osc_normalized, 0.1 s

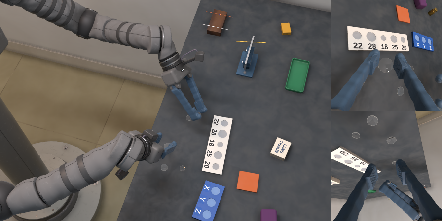R 636 89 906, 12 58 -80, -98 19 0, 35. L 683 230 891, 66 -37 -66, -8 -90 43, 27. Camera 965 -454 2169, -25 44 -86, 91 42 -5

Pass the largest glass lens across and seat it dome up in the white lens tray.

[-0.005, 0.007, -0.030, -0.109, 0.020, -0.001, 0.44, 0.019, 0.009, -0.049, 0.115, -0.016, 0.008, 0.61]
